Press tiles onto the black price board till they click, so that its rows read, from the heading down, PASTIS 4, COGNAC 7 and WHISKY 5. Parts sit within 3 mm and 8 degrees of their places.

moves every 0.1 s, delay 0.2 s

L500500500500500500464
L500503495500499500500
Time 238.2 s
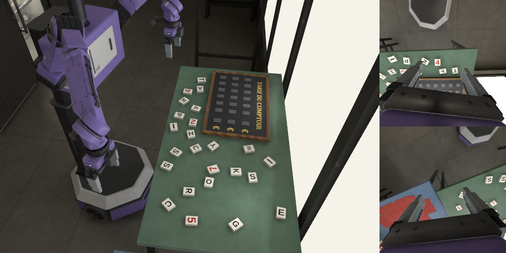C546 R437707399500600500535500594094e409625473 L482713584500600500535500594094e462660665

L500507487500498500500
L500514475500495500500
L501519465500493500500
L501525455500492500500
L501529449499491500500
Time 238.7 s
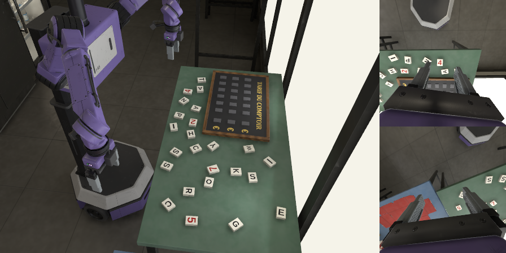C546 R437707399500600500534500594094e409625473 L482717578500600500531500595058e465658661

L501531445499490500500
L501531445499489500500
L501531444499489499500
L501531444499489499500
L501531444499489500500
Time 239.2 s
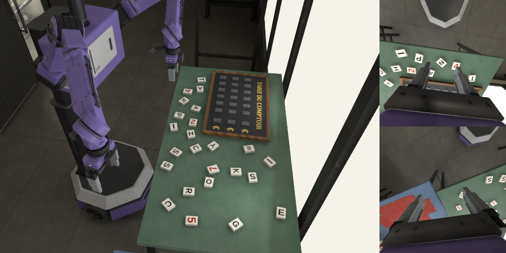C546 R437707399500600500534500594094e409625473 L483730554499600501515499599058e479656638

L501531444499489500500
L501532444499489500500
L501533445499489499500
L501534451499490499500
L501534458498491499500
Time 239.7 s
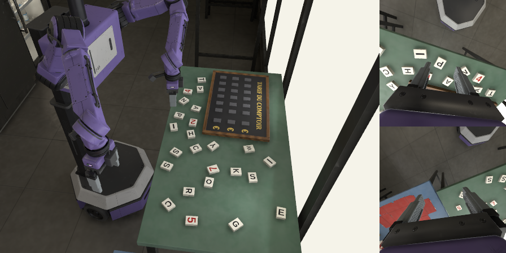C546 R437707399500600500534500594094e409625473 L483745527499600501497499600058e486663609

L501529469498493499500
L501522478499495500500
L501514488499497500500
hold
L500502499
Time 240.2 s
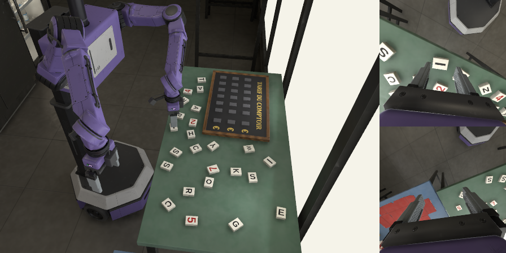C546 R437707399500600500534500594094e409625473 L483759511499600501486499599058e484674590

hold
hold
L501509499
L501517499500499499500
L501520499
L501515499
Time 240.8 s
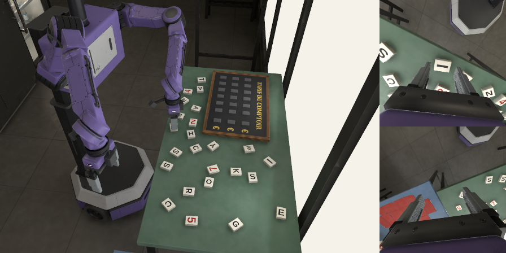C546 R437707399500600500534500594094e409625473 L484762510500600500485500599058e484676589

L500508500
hold
hold
hold
L500500500500500500460
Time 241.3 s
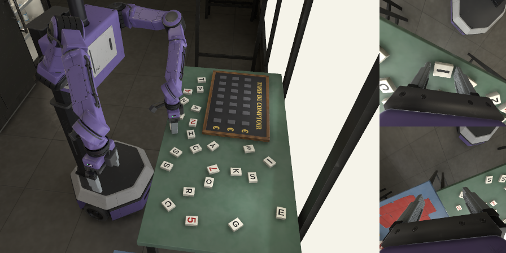C546 R437707399500600500534500594094e409625473 L484767510501600500484500599058e484679588

L500500500500500500460
L500500501500500500460
L500500501500500500490
L500499500500500500490
L500492500500500500490
L501484501
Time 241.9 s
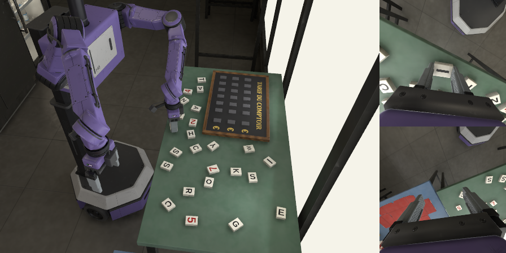C546 R437707399500600500534500594094e409625473 L484767510501600500484500599042e484679588

L504481505500497500500
L509482510500493500500
L516482518500488500500
L524481526500484500500
L531485534500480501500
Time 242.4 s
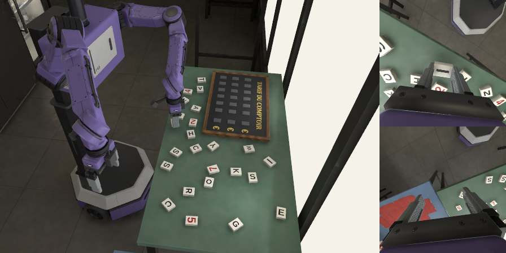C546 R437707399500600500534500594094e409625473 L486760512501600500478500598042e485675590

L536491540500478501500
L538497543501477500500
L539499543501477500500
L538500543501477500500
L538500543500477500500
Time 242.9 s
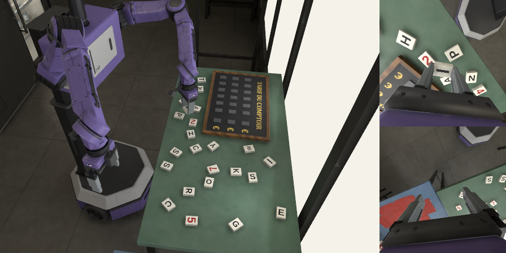C546 R437707399500600500534500594094e409625473 L502755530500600500447500585042e488672606

L538500543500477500500
L539500543500477500500
L539500543500478500500
L539500543500478500500
L538501543501477499500
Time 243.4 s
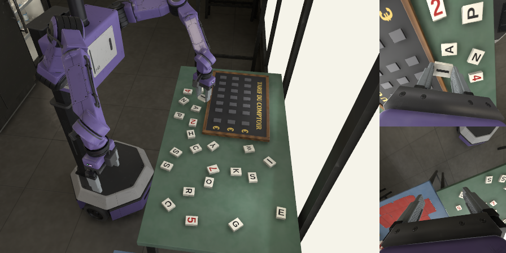C546 R437707399500600500534500594094e409625473 L520755550500600500419500559042e488672621

L537502542501477499500
L534506538501479500500
L530510532500482500500
L522512524500486500500
L515510516500491499500
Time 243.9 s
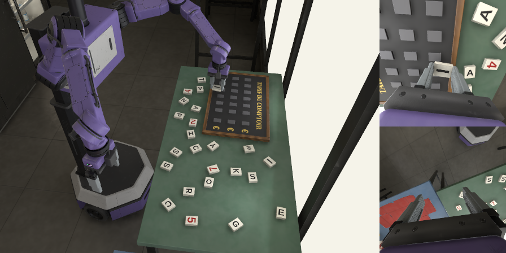C546 R437707399500600500534500594094e409625473 L537756569500600500404500527042e487674630

L507506508500495499500
hold
hold
hold
L500504500
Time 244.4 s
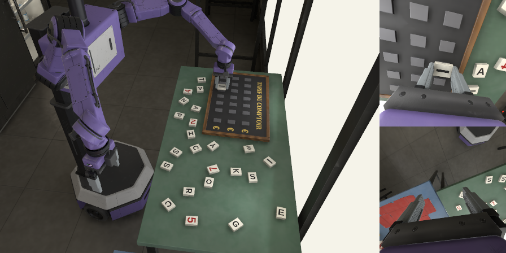C546 R437707399500600500534500594094e409625473 L543760575500600500401500515042e487677631

L500507500
L500509500
L500508500
L500509501
L500509500
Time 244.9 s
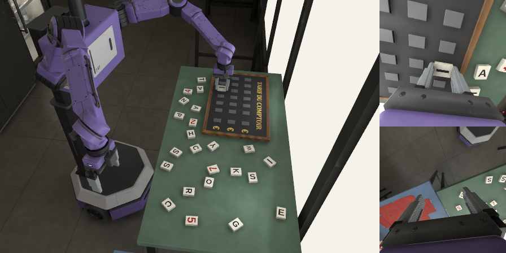C546 R437707399500600500534500594094e409625473 L543762575500600500401500515042e487678631

L500512500
L500516500
L500517501
hold
hold
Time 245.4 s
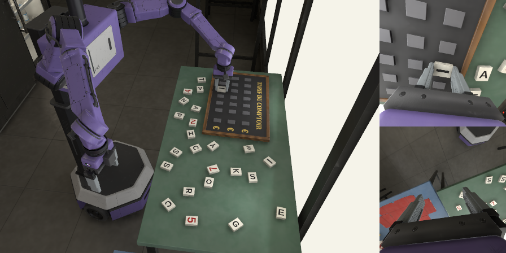C546 R437706399500600500534500594094e409625473 L543763575501600500401501515042e487679630

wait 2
L500507500
L500499500
L500497500
hold
L500496500
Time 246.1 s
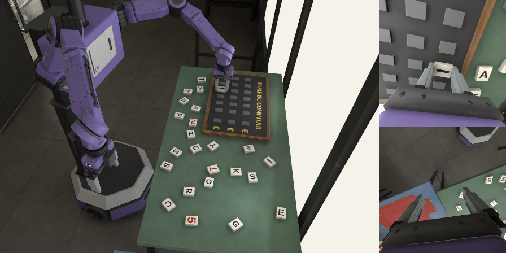C546 R437707399500600500535500594094e409626473 L543763575501600500401501515042e487679630

hold
hold
L500496500500501500510
L500496500500501500509
hold
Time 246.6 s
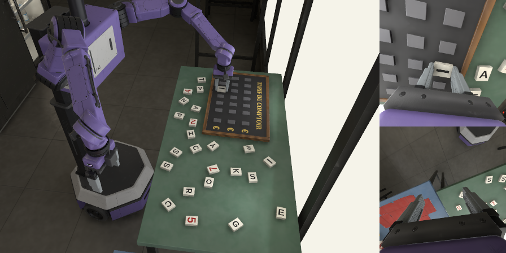C546 R438707399500600500535500594094e409625473 L543763575501600500401501515042e487678631

L499501500
L499500500
L499493500
L499485499e500497502
L496484492500499501500
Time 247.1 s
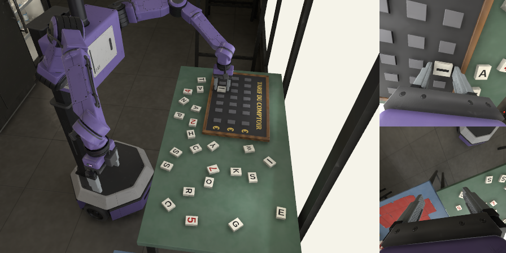C546 R437707399500600500534500594094e409625473 L543762574501600500401501516051e487678631

L491488484500498501500
L485491472500496500500
L480492462500495500497
L476495452500494500500
L473498447500494500500
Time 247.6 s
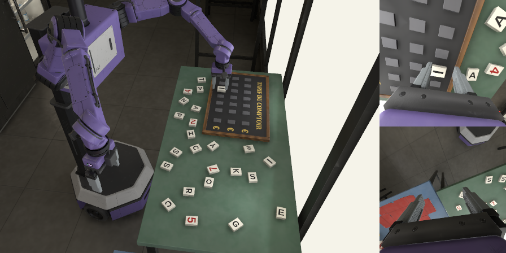C546 R437707399500600500534500594094e409625473 L539756567500600500401500512051e487676629

L471500444500494500500
L471500444500494500500
L471500444500494500500
L471500445499493500500
L471500445499493500500
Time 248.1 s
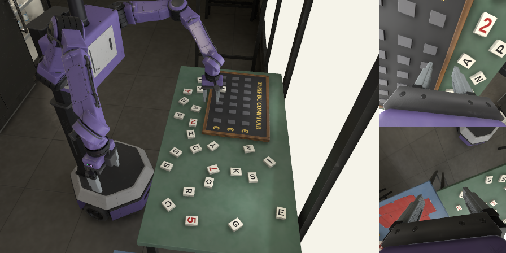C546 R437707399500600500534500594094e409625473 L526755542500600501400500503048e489675615

L471500444499493500500
L471500444500494500500
L472502445500494500500
L475506451500494500500
L478510458499495500500
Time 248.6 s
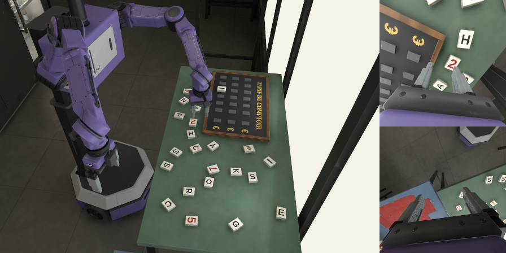C546 R437707399500600500534500594094e409625473 L512755516500600501400500491048e486678594

L484512470499496499500
L490511480
L495507490
L498503496
hold
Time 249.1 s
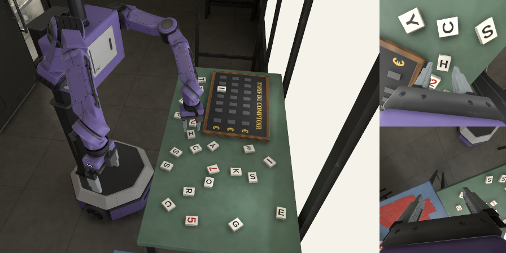C546 R437707399500600500534500594094e409625473 L503760500500600500401500485048e479683578

hold
L500509500500499500500
L500517500
L500519500
L501514500
L500508500
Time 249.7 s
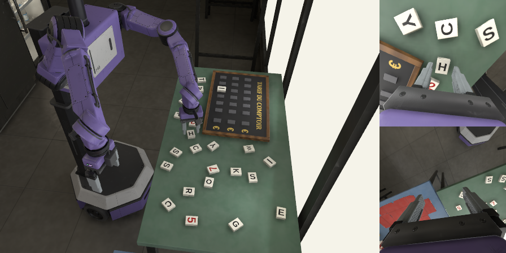C546 R437707399500600500534500594094e409625473 L503763499500600500401500484048e478685576

hold
L500500500
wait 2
L501500501500500500460
L500500501500500500460
L500500500500500500460
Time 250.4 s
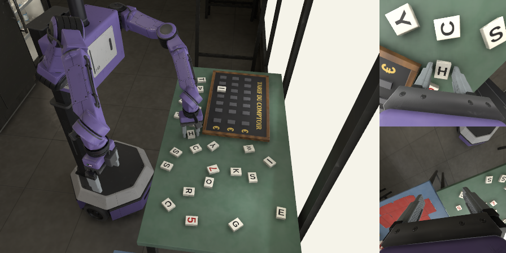C546 R437707399500600500534500594094e409625473 L503767499500600500401500484048e478688575

hold
hold
L500500500500500500460
L500500500500500500490
L500500501500500500490
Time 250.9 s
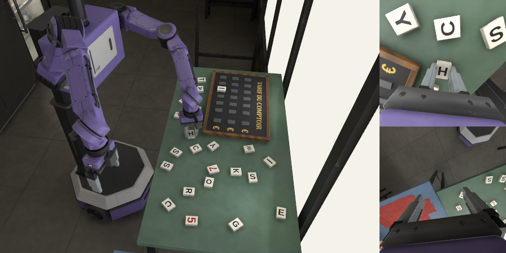C546 R437707399500600500534500594094e409625473 L503767499500600500401500484032e478688575

R502502503500500500460 L500495501500500500490
R505506508500500500460 L500487500
R510512515500501500469 L502481503500498500500
R515517521 L504481510500494501500
R519522526500501500500 L509481521500490501500
R522525530500501500500 L514481531500486500500
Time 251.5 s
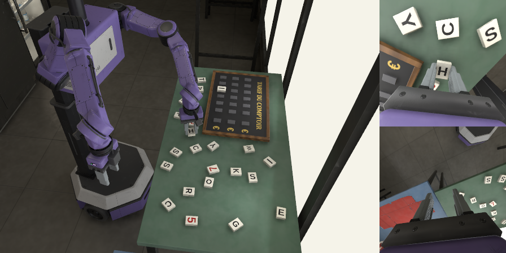C546 R440710402500600500535500594048e410625475 L504762500501600500402501482032e479685576

R524527533500501500500 L520483542500482500500
R524528534500501500500e517507518 L523490551500479500500
R524528534500502500500 L526496557500478501500
R524528534 L527499559500478501500
R524528533 L527500559501477501500
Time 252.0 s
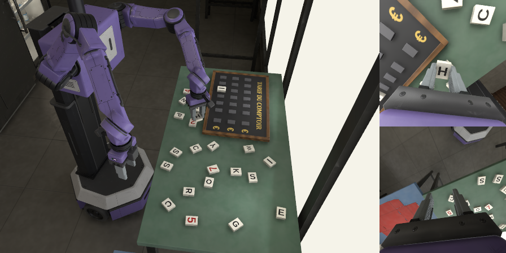C546 R450722416500600500537501593048e416627482 L512755517501600499410500457032e486678592

R524528533501501499500 L526500559501477500500
R524528533500502499500 L526500558501477500500
R524528533 L527499558500477500500
R524528534500501500500e512511509 L527500559500477500500
R524528534501501500500e509509502 L527501559501477500500
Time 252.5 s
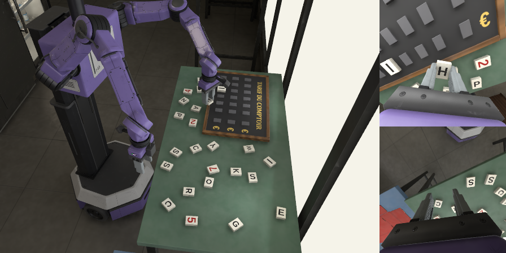C546 R462736432500600500539500592048e424632489 L525755545500600500432500427032e489676615

R523529532501502500500e509510499 L527501558501478500500
R522532530e512514501 L526500557501478500500
R520532528500501499500e512515499 L525503555500478500500
R518530525500501499500e512515499 L522508549500480500500
R514525519e511514500 L517512539500484500500
